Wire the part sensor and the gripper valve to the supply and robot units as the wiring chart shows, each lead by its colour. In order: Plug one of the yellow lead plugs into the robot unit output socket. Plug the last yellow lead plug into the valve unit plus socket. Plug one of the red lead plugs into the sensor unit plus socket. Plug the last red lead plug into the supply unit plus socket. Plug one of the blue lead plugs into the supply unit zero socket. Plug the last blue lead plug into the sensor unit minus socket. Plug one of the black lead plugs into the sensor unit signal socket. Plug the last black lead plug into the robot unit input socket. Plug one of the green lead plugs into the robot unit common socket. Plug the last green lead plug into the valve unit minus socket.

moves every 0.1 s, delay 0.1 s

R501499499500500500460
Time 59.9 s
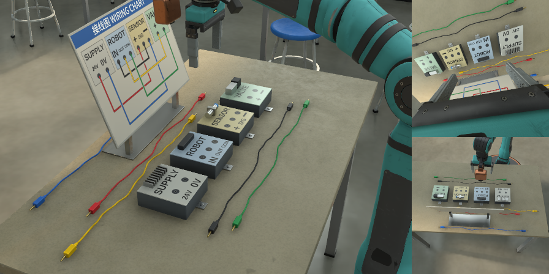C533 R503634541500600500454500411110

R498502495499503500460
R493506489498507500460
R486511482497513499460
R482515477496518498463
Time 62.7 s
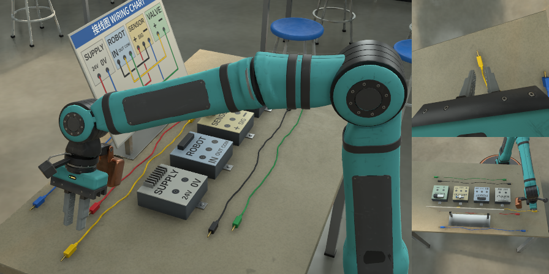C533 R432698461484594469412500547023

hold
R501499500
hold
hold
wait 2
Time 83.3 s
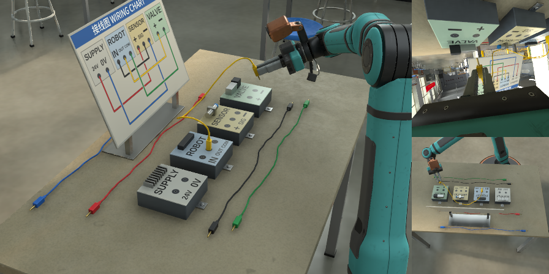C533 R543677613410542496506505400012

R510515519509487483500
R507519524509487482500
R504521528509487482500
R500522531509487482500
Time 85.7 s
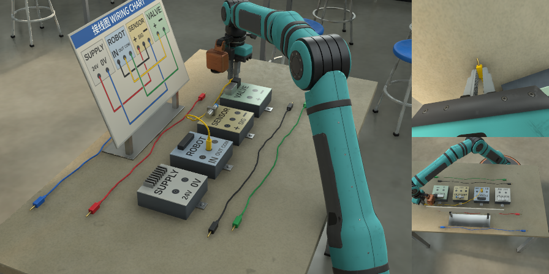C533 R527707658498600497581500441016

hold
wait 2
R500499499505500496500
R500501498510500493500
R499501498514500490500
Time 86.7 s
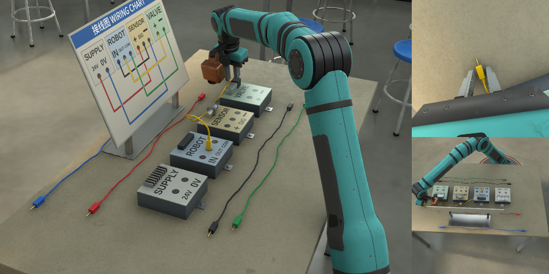C533 R527709658514597518580500440027

R500500499510500493500
R500500499506500495500
R500499499
hold
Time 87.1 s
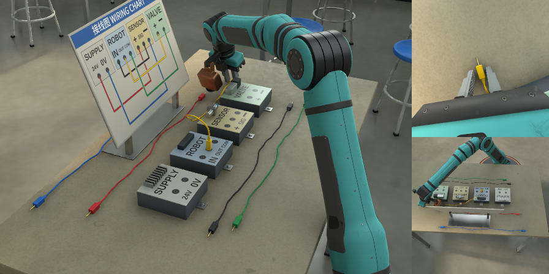C533 R527710658522593529580500440027

hold
R501498499500500500473
hold
hold
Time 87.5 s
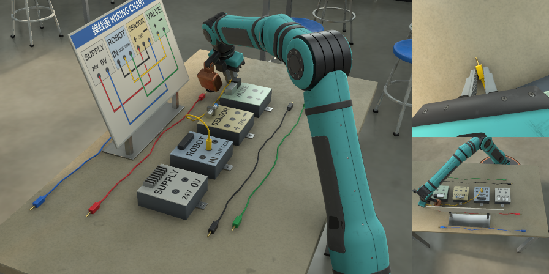C533 R527709658522593529580500440012

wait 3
R499489497499500502500
R498479496498501504500
R496472494496504508500
R496472493494506512500
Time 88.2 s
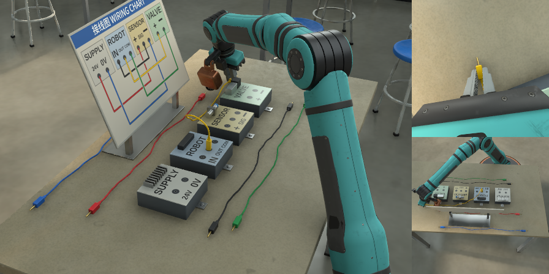C533 R527707657521594528580500440012

R497475492492508516500
R499478490491509518500
R501479487491509519500
R503481484490509519500
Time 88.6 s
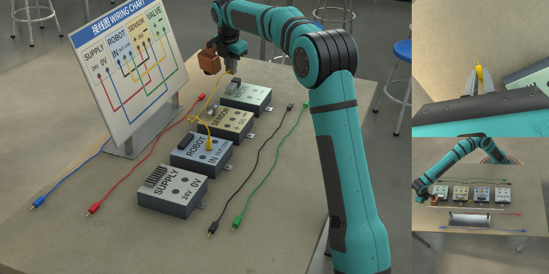C533 R525698655507598519573508433012

R505480481490509520500
R507479478490510520500
R509479474490510520500
R511480472490509519500
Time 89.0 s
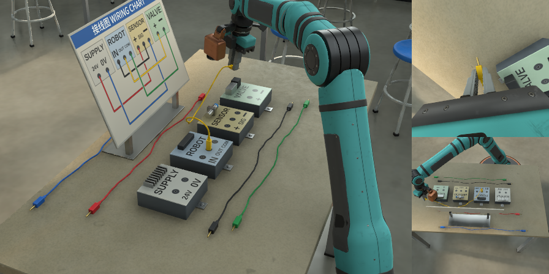C533 R527692649485599508562516423012

R513481470490509519500
R514481469490509519500
R514482468490510520500
R514482468490509520500
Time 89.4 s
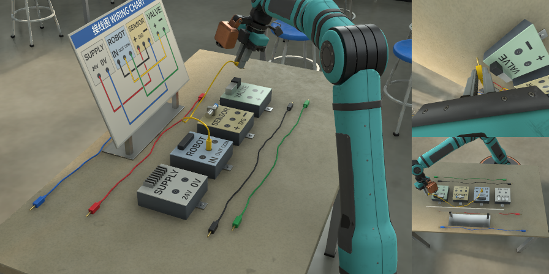C533 R531686639463593499549519415012

R514483469490509519500
R514483469490509519500
R514484469490510519500
R515486469490510519500
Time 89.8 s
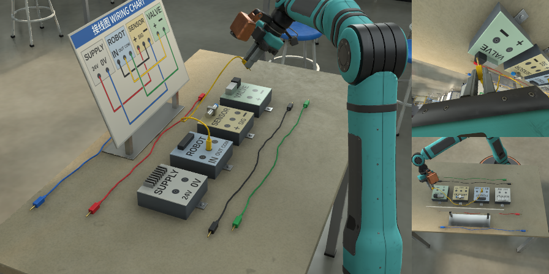C533 R536679627439579494532518407012

R514489471490509519500
R512492473490509519500
R510496477491509519500
R507499480491509519500
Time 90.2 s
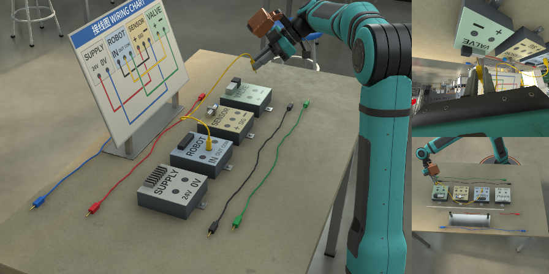C533 R540676619424564494519513403012

R504503484491509519500
R500507487491509518500
R496511491493507515500
R495513493495505510500
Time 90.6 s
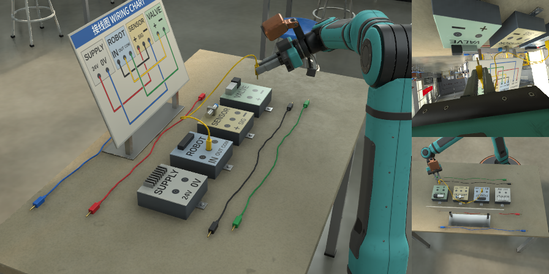C533 R542677613411545497506505400012

R495510496497502505500
hold
hold
hold
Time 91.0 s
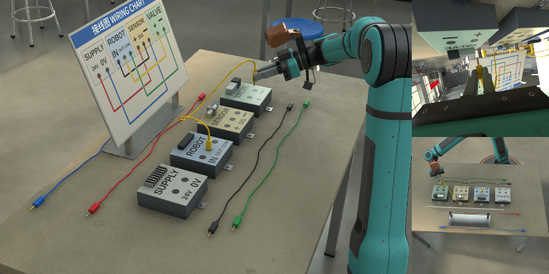C533 R540681611407536499501500400012

hold
R498504498
R494509498500500501500
R492514498
R493516499
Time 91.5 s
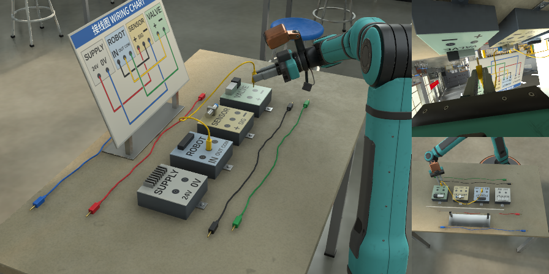C533 R539683611407536499501500400012

R496514499
R498512499
R500509499
R500508498
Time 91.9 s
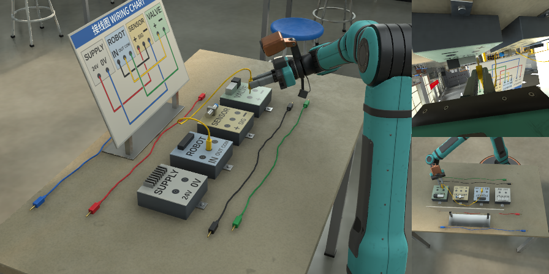C533 R537688611406535499501500400012

R500507498
R500506498
R501504499
hold
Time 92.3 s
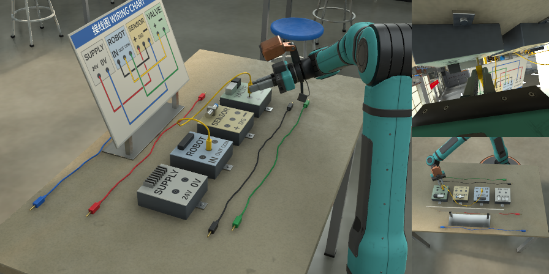C533 R537691611406535499501500400012

hold
hold
R500504499
R500508498
R501511498
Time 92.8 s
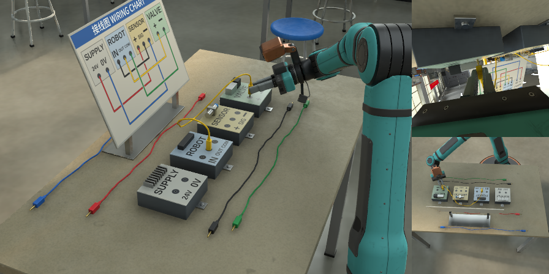C533 R537692611406535499501500400012

R500511498
R500509499
R500507499
R500504499
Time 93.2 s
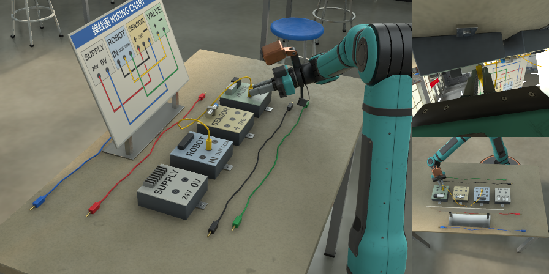C533 R537694611406534499501501400012

R500499498
hold
hold
R500498498500500500510
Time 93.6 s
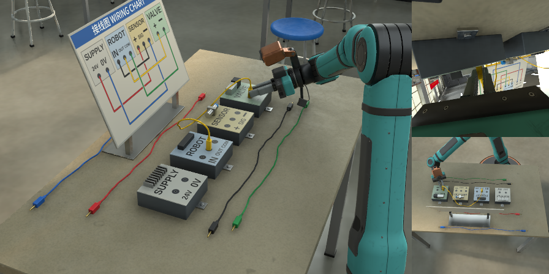C533 R537695611406535499501500400012

hold
hold
R501498499
R502497499
R509491499
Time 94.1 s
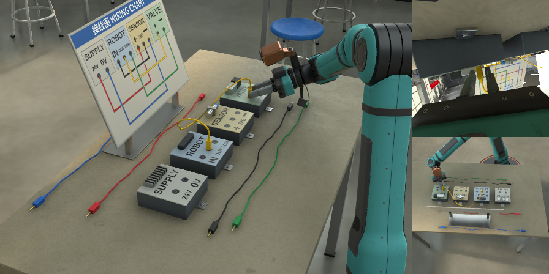C533 R537695611406535499501500400022

R516484499501499499500
R522475499503498496500
R523468499506495492500
R519464499509493488500
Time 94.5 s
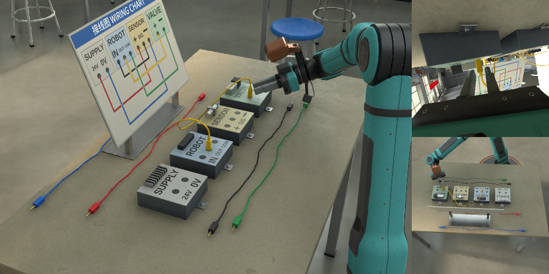C533 R542691611407537498502501400022

R513462499511491485537
R503465500513490484500
R493466500513489484500
R485468500513489484500
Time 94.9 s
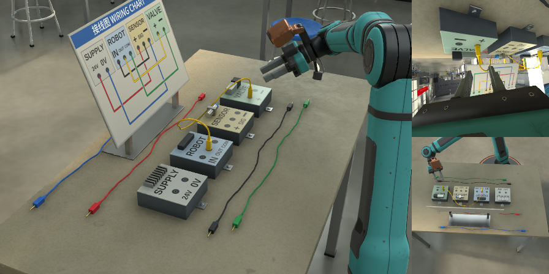C533 R547679611415552495513512402047

R480470501513489483500
R475473502513489483500
R471477502513489483500
R468483502513490484500
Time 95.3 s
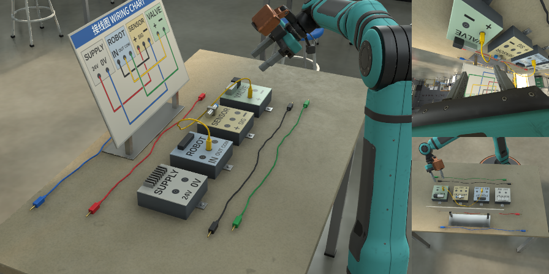C533 R540669612428569494530523407059

R466488503514490484500
R465494503514489484500
R465497504513489484500
R465499504513489484500
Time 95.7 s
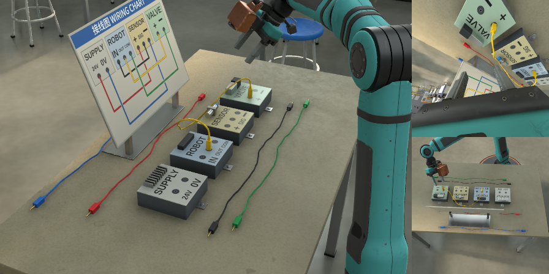C533 R529665613444583498547529416059

R465500504513490484500
R465501504513490484500
R467503504513490483500
R470508504514489483500
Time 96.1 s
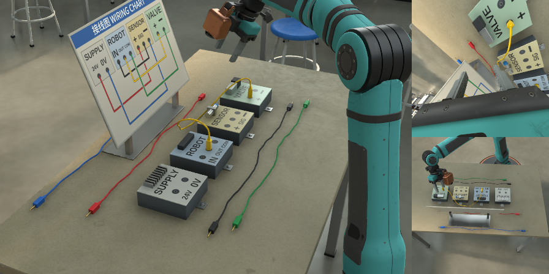C533 R515665616464593506565530430059

R473513503514489484500
R478518503513489484500
R483522503513490484500
R488526504513490483500
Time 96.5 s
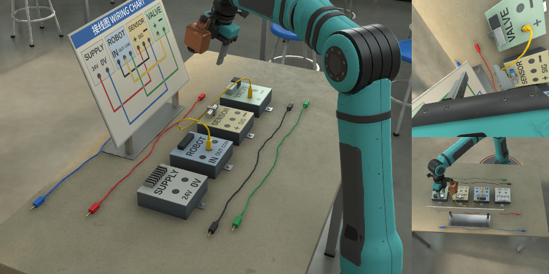C533 R506670617480596517577526442059

R492529504513489484500
R497532504513489484500
R501535505513489484500
R503536505512491486500
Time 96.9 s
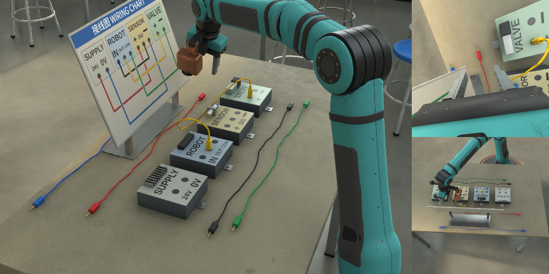C533 R503680619496595530588517457059

R503536506510493488500
R502532505506496493500
R502526504503498496500
R501516501
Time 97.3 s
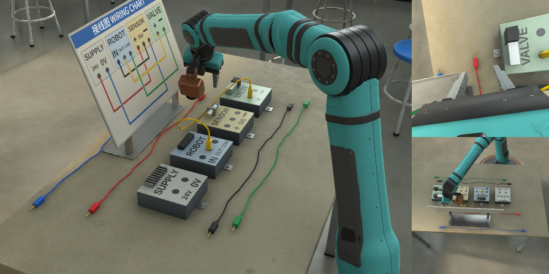C533 R504693621507591542594508467059

hold
hold
hold
R501505503
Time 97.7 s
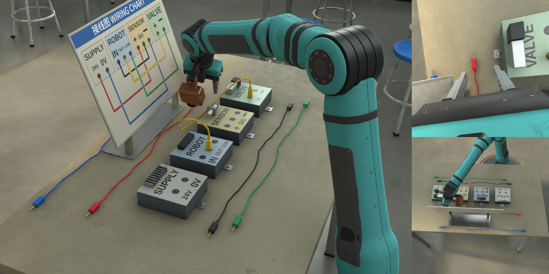C533 R504698622508590542594507467059

R501513506
R502519509
R502519509
R502517508
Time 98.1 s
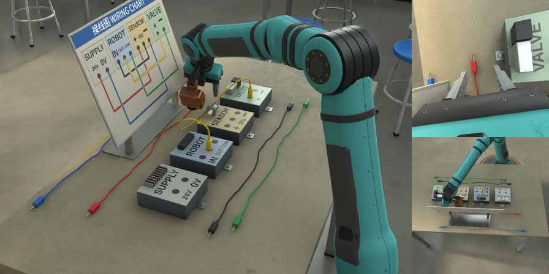C533 R504702624508590542594507467059

R502514506
R501510504
R501506503
R501503501
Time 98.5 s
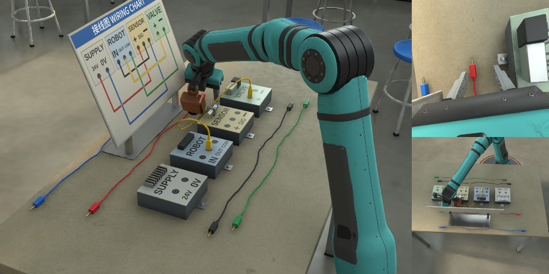C533 R504708627508590542594507467059

hold
hold
R500498499
hold
R500498499500500500460
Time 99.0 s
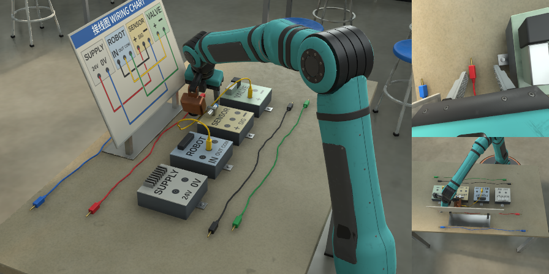C533 R505709627508590542594507467059

R500498499500500500460
R500498499500500500460
R501499499500500500473
R501499499
